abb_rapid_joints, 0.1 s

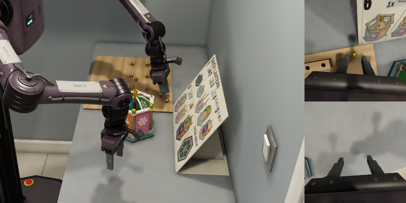R joints 66 44 -87 86 -74 -16 140, 481 -231 95, -1 0 -100, -19 -98 0, 64. L joints 75 42 -110 74 -45 -10 117, 576 272 58, 26 -2 -97, -9 -100 0, 34. Torso joints 853. Base. Camera 768 -1345 1123, -12 82 -57, 98 18 4
T_ROB_R: MoveAbsJ [65.5,44.4,-87.1,85.7,-74.0,-15.9,139.8], vmax, fine, tool0;
T_ROB_R: g_MoveTo 63.5;
T_ROB_L: MoveAbsJ [74.9,42.1,-109.9,74.3,-44.6,-10.4,116.6], vmax, fine, tool0;
T_ROB_L: g_MoveTo 33.8;
Set_torso [852.5];
Set_base [0.0,0.0,0.0];

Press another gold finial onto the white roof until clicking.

T_ROB_L: MoveAbsJ [74.9,41.9,-109.8,74.2,-44.7,-10.4,116.6], vmax, fine, tool0;
